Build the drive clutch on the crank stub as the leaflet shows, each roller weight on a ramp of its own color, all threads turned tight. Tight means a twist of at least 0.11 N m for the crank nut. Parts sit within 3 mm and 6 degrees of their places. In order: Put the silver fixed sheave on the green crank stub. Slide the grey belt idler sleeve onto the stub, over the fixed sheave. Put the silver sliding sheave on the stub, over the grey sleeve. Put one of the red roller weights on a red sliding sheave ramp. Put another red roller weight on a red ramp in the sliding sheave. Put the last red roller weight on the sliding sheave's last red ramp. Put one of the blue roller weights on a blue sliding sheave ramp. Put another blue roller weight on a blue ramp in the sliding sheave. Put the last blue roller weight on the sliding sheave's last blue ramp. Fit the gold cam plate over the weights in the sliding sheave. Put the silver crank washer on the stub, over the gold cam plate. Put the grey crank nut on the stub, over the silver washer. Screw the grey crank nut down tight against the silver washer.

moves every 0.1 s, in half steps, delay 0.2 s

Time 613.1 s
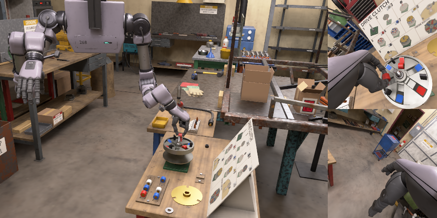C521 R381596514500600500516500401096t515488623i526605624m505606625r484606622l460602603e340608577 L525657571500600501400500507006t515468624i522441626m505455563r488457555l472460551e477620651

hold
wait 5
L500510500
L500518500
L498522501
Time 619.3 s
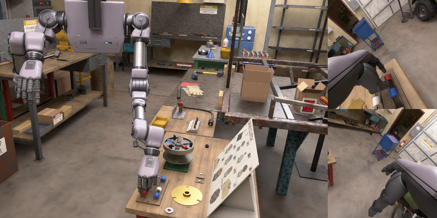C521 R381596514500600500516500401096t515488623i526605624m505606625r484606622l460602603e340608577 L487685495500600500516500599012t516472624i522434626m505456574r489460566l473462559e471607590

L500504500t500494500i499506500
Lt501497499i500502499
Lt501493498i500506497m500500499r500500499l500500499
Lt501489497i499510496m500500497r500500497l500500497
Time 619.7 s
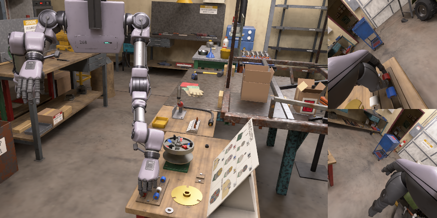C521 R381596514500600500516500401096t515488623i526605624m505606625r484606622l460602603e340608577 L487687495500600500516500599007t515470625i522440626m505456574r489460566l473462559e471606588

Lt501488497i499512496
Lm500500497r500500497l500500498
Lm500500497r500500497l500500498
Lm500500497l500500498
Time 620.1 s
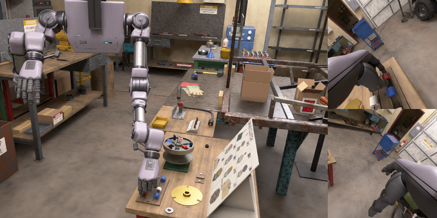C521 R381596514500600500516500401096t515488623i526605624m505606625r484606622l460602603e340608577 L487687495500600500516500599005t514468624i522440625m505456572r489459563l473462557e471606589

Lm500500497r500500497l500500498
L500498500
L500486500m500500497r500499497l500499498
L500472500
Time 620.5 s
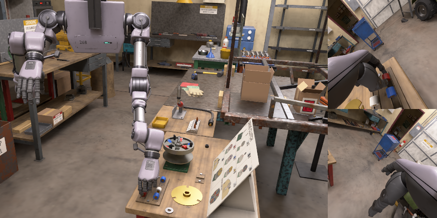C521 R381596514500600500516500401096t515488623i526605624m505606625r484606622l460602603e340608577 L487687495500600500516500599005t514468624i522441625m505456568r489459560l473462555e471606589

L502450503500498500500t504489497m500500497r500499498l500499498
L506430513500496500500
L514418534500488500500
L524416558500482500500m500499499r500499499l500499499
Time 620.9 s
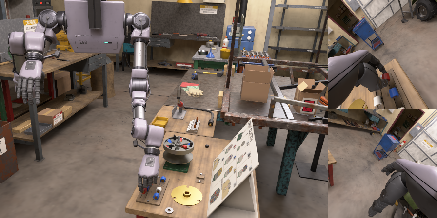C521 R381596514500600500516500401096t515488623i526605624m505606625r484606622l460602603e340608577 L487682495500600500516500599005t513468624i522441625m505456565r488458557l473461552e471608592

L535426582502478499500
L542438594502476499500
L545448602502474499500
L547454610501472502500
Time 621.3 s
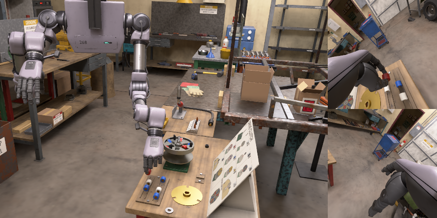C521 R381596514500600500516500401096t515488623i526605624m505606625r484606622l460602603e340608577 L492665506501600500505500600005t514468624i522441625m505455563r488457556l472460551e469615607

L548458611501470502500
L549460609502472499500
L549458609502472499500
L546460608502472499500
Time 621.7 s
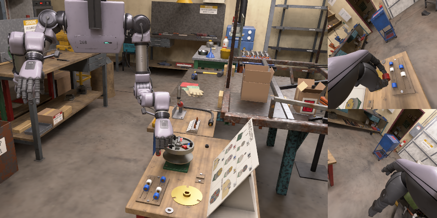C521 R381596514500600500516500401096t515488623i526605624m505606625r484606622l460602603e339608577 L501655527500600500485500599005t514468624i522441625m505455563r488457556l472460551e474621627

L540474595502474499500
L535492579502478499500
L527518559502482499500
L518542541500486500500
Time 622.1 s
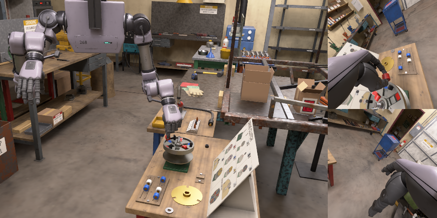C521 R381596514500600500516500401096t515488623i526605624m505606625r484606622l460602603e339608577 L511647549502600500466500594005t514468624i522441625m505455563r488457556l472460551e484620648

L509554522501492502500
L505552511
L502532503
hold
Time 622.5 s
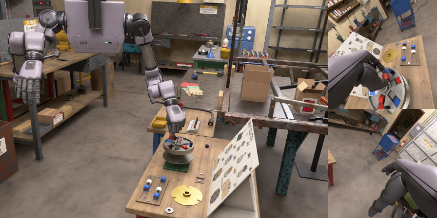C521 R381596514500600500516500401096t515488623i526605624m505606625r484606622l460602603e340608577 L515654558501600501457500590005t514468624i522441625m505455563r488457556l472460551e487617659

hold
hold
L499500498500498500500
hold
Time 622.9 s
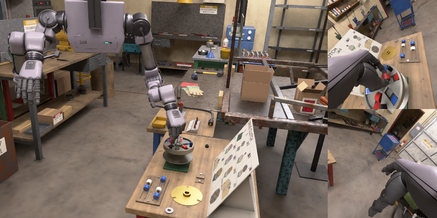C521 R381596514500600500516500401096t515488623i526605624m505606625r484606622l460602603e340608577 L515658559501600501457499590005t514468624i522441625m505455563r488457556l472460551e486617659

hold
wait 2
L500508500
L500516500499498498500
L501520502
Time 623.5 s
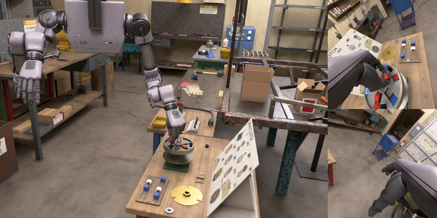C521 R381596514500600500516500401096t515488623i526605624m505606625r484606622l460602603e340608577 L515658558501600501456499590005t514468624i522441625m505455563r488457556l472460551e486617659

L499518503500498500500
L500516500500498500500
L500516500t503491497i499509497
L500510500500498500500t501497499i500503499
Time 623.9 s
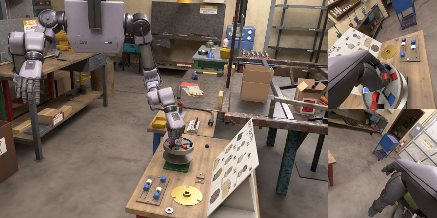C521 R381596514500600500516500401096t515488623i526605624m505606625r484606622l460602603e340608577 L515661559502600501455500589005t514468624i522441625m505455563r488457556l472460551e484617659

L500504500t500501500i500499500
hold
Lt500501500i500499500
Li500499500
